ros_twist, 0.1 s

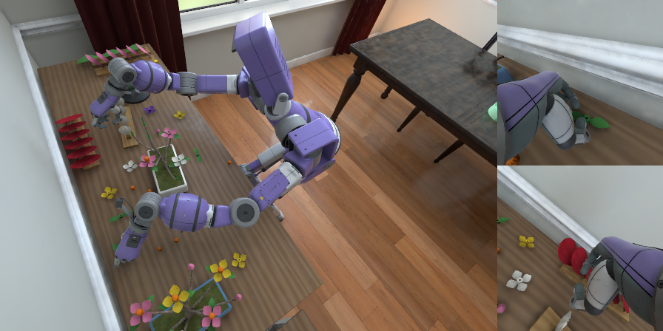R 712 -234 157, 5 1 -100, 97 26 5, 9, tips 17 30 106, 17 65 108, 6 43 74, -10 40 66. L 792 204 23, 36 -25 -90, -51 -86 3, 9, tips 17 -30 106, 18 -64 108, 7 -44 74, -10 -41 66. Base. Camera 594 555 923, -32 -46 -83, -90 43 11

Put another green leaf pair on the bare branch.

right_twist: {linear: {x: 0.000, y: 0.000, z: 0.000}, angular: {x: 0.00, y: 0.00, z: 0.00}}
right_gripper: {position: 0.009}
right_thumb: {thumb_x: 0.000, thumb_y: 0.000, thumb_z: 0.000}
right_index: {index_x: 0.000, index_y: 0.000, index_z: 0.000}
right_middle: {middle_x: 0.000, middle_y: 0.000, middle_z: 0.000}
right_ring: {ring_x: 0.000, ring_y: 0.000, ring_z: 0.000}
left_twist: {linear: {x: 0.021, y: 0.000, z: -0.068}, angular: {x: 0.00, y: 0.00, z: 0.00}}
left_gripper: {position: 0.009}
left_thumb: {thumb_x: 0.000, thumb_y: 0.000, thumb_z: 0.000}
left_index: {index_x: 0.000, index_y: 0.000, index_z: 0.000}
left_middle: {middle_x: 0.000, middle_y: 0.000, middle_z: 0.000}
left_ring: {ring_x: 0.000, ring_y: 0.000, ring_z: 0.000}
cmd_vel: {linear: {x: 0.000, y: 0.000}, angular: {z: 0.00}}
